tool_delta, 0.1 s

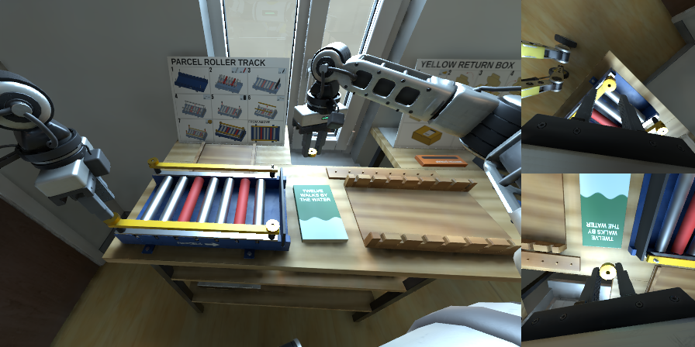R 136 310 415, 0 100 0, -95 0 -30, 27. L -306 307 234, 0 100 0, -45 0 89, 40. Base. Head -17 44. Camera 448, 0 69 72, 100 0 0

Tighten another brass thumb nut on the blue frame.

R489549500499500472474 L500500500 B500500500 E500500
